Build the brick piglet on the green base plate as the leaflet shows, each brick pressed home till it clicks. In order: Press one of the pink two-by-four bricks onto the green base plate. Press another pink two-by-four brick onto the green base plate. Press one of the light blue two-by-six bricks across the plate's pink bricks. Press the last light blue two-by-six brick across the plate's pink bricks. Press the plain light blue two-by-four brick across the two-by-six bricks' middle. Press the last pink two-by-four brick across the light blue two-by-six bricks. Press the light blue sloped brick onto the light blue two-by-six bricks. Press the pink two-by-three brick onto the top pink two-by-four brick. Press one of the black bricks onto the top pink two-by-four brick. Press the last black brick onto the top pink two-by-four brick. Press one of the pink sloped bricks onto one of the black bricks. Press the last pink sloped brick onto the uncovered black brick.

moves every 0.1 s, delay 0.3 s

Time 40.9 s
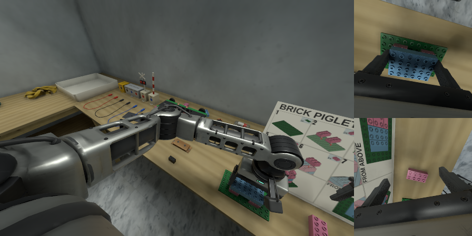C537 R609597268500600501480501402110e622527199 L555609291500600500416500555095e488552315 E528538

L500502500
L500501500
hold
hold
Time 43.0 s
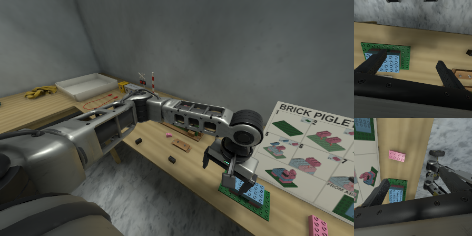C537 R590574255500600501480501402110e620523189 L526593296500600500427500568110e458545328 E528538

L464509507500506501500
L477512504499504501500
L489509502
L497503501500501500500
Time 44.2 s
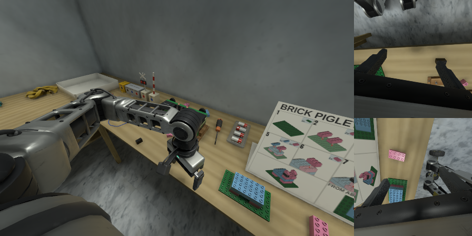C537 R590574255500600500480500402110e620523188 L501597301500600500437500578110e434546327 E528538

B500500555
R499500500 L499500500 B500500563
B500500569
R500500501 B500500574
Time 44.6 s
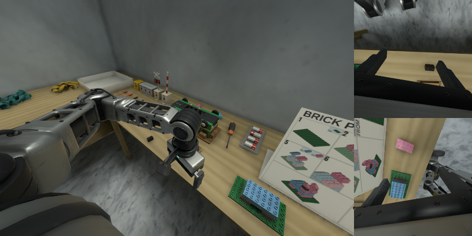C537 R590574255500600500480500402110e620523189 L501597301500600500437500578110e434546327 E528538

B500500578
B500500580
B500500581
B500500580
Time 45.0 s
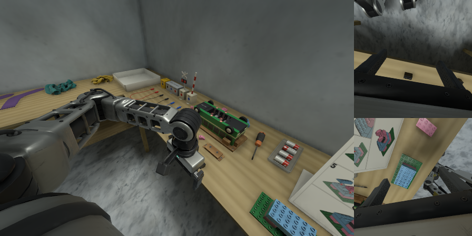C537 R590574255500600500480500402110e619523186 L501597301500600500437500578110e437546328 E528538

B500500578
B500500574
B500500569
B500500562
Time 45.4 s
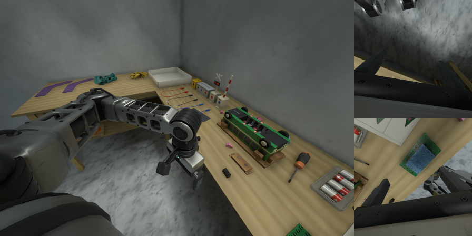C537 R590574255500600500480500402110e619523186 L501597301500600500437500578110e437546328 E528538

B500500555
B500500546
B500500537
R500500499 B500500526
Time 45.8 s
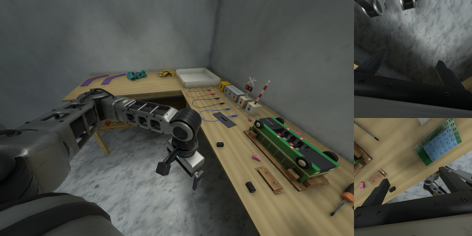C537 R590574255500600500480500402110e620523187 L501597301500600500437500578110e436546328 E528538

B500500516
R501500499 L501500500 B502500504
B511500490
L501500500 B526500475
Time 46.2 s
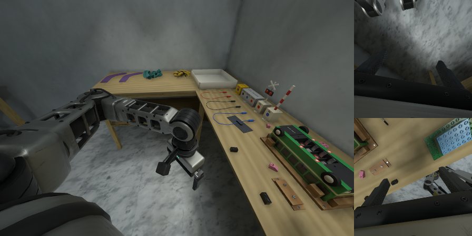C537 R590574255500600500480500402110e620523189 L501597301500600500437500578110e434546326 E528538

R501501501 B542499462
B552498453
B556497449
B553497451
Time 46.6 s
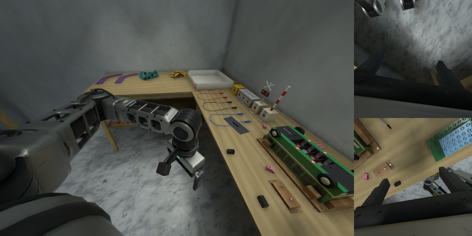C537 R591574255500600501479501402110e620523189 L502597301500600500437500578110e432546324 E528538

B545498459
L500500499 B531499471
B515500486
B502500494
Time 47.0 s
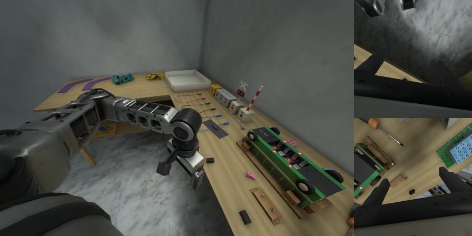C537 R590574255500600500480500402110e620523188 L501597301500600500437500578110e434545326 E528538

L498499499 B498500491
B499500481
L501500500 B502500471
B503500462
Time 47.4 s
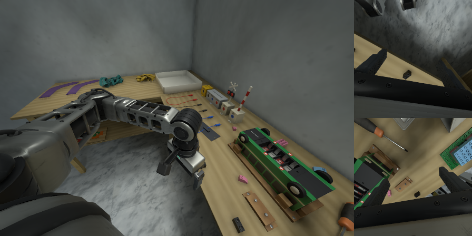C537 R590574255500600500480500402110e620523189 L502597301500600500437500578110e434546327 E528538

L501500500 B503500454
B503500447
B503500440
B504500434
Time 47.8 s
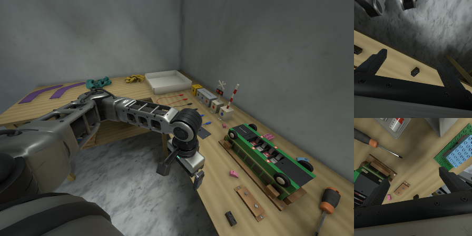C537 R590574255500600500480500402110e620523189 L502597301500600500437500578110e434546327 E528538

R500500499 B504500429
B504499425
B504499421
B504500419
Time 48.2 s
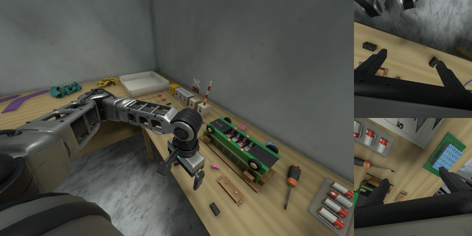C537 R590574255500600501480501402110e621523192 L502597301500600500437500578110e431546325 E528538

R500500500500501500500 B504500417
R500500500 L500500500 B504500417
B504500417
B504500419
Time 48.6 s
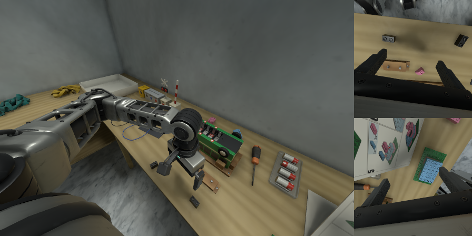C537 R590574254500600501479501402110e620523188 L502597301500600500437500578110e434546327 E528538

B504499422
B504499426
B504500430
B504500435
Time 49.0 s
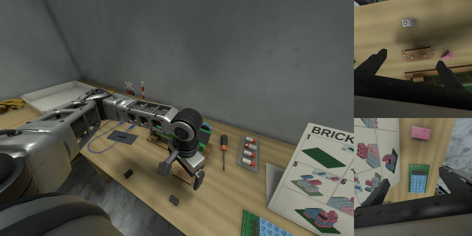C537 R591574254500600501479501402110e620524188 L502597301500600500437500578110e434546327 E528538

B503500441
B502500448
B502500456
L499500500 B502500464
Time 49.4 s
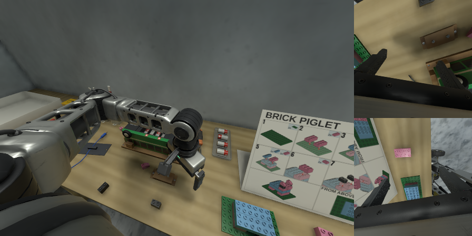C537 R590574254500600501479501402110e620524188 L502597301500600500437500578110e434546327 E528538

R500500501 B502500473
R500500501500499500500 B501500482
R499500501 B500500491
L499500500
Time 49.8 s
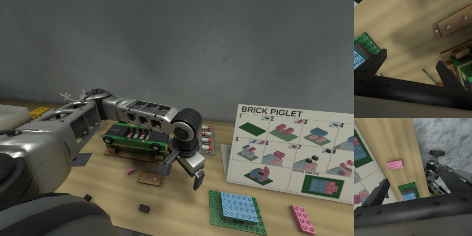C537 R590574255500600501479501402110e620524188 L502597301500600500437500578110e434546327 E528538

hold
hold
hold
E497502
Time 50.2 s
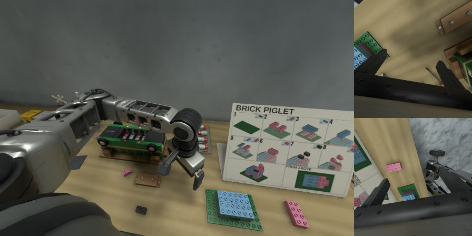C537 R590574255500600501480501402110e620523189 L501597301500600500437500578110e434546327 E528538

E481511
E457524
E439534
E440533
E459522
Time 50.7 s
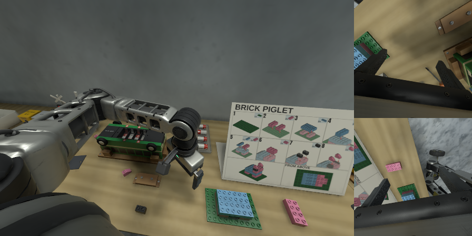C538 R589574259500600501483501401110e621523194 L499596301500600500434500575110e430545324 E526539

hold
hold
hold
hold
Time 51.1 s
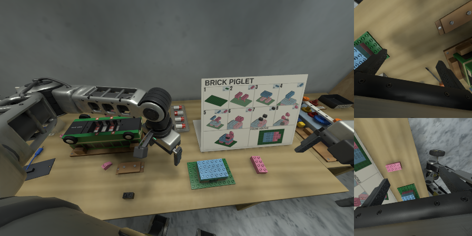C545 R580571279500600501505501400110e626520223 L483594301500600500420500559110e411543310 E514546

hold
hold
L499490500500493500472
L497478501500485500500
L492466504500476500500
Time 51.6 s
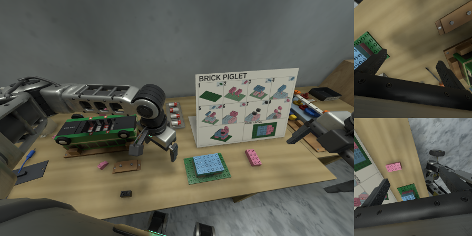C546 R579571282500600501507501400110e626520226 L481593301500600500418500557110e409542307 E512546

L485460508500469500500
L473464513500466500500
L464474517500465500500
L458486520500465500500
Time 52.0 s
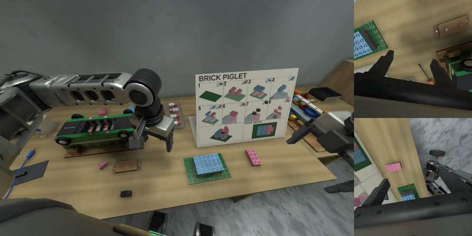C546 R579571282500600501507501400110e626520226 L477580303500600500404500528082e406536307 E512546

L455494521499466501500
L454498522499466501500
L454499522500466500500
L454499522500466500500
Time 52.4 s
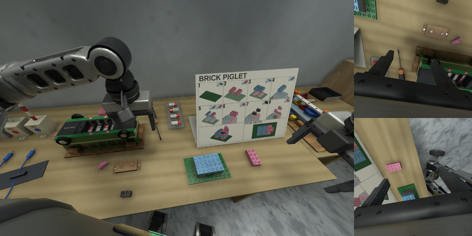C546 R579571282500600501507501400110e626520226 L460573311500600500403500476082e391532296 E512546

L454499522500466501500
L454499522500466501500
L454499522501466500500
L454499522501465500500
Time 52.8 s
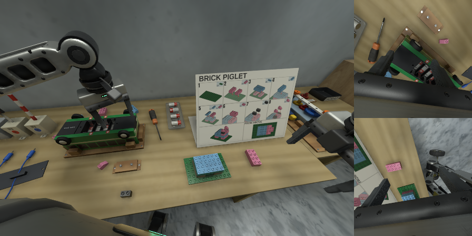C546 R579571282500600501507501400110e626520226 L440572320500600499427500432082e380530283 E512546

L455499522500465501500
L455499522500466501500
L455499522500466500500
L454498522500466500500
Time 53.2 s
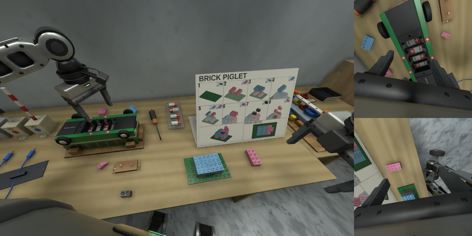C546 R579571282500600501507501400110e626520226 L423572328501600500464500407082e376529275 E512546

L454499522500466500500
L455502522500466501500
L457505521500467501500
L468510516500473501500e501499506
